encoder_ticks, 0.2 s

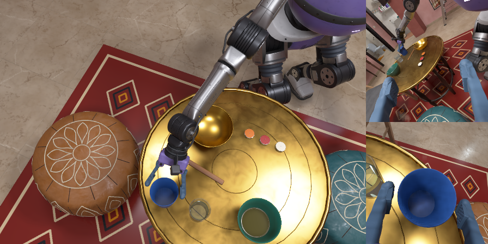R joints 19 36 45 34 -146 32 -33, 421 -818 601, 54 -46 -70, -65 -76 -1, 100. L joints 25 23 -30 77 107 -91 69, 425 89 762, -36 -90 -24, -83 43 -35, 100. Torso joints 160. Camera 642 -883 1572, -39 18 -90, 35 94 4
2266,2462,2558,2431,386,2410,1675,100,2338,2313,1711,2927,3271,1009,2837,100,160

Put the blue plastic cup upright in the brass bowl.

2324,2494,2544,2314,429,2361,1598,100,2338,2313,1711,2927,3271,1009,2837,100,160
